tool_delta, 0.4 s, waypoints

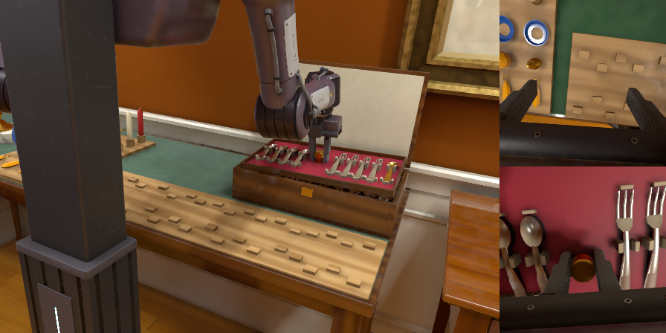R 217 370 1075, 12 99 11, 89 -6 -45, 27. L -416 290 1121, 2 99 15, 91 5 -42, 110. Base. Camera 495, 2 36 93, 100 -5 0

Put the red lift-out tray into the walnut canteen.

R496497505500498500473 L499500500 B500500500
